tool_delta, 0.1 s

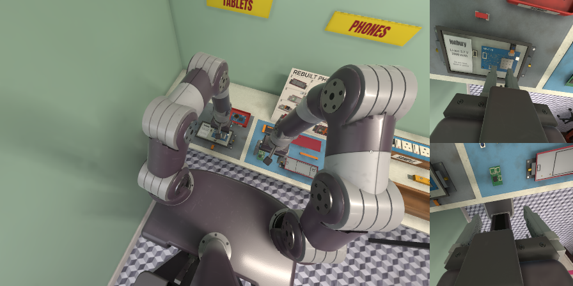R 229 678 273, 0 100 0, 93 0 -36, 94. L 31 776 437, 0 100 1, 93 0 -37, 22. Camera 842, 0 90 44, 100 0 0

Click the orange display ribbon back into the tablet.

R500500500500500500500 L453484504500500500500
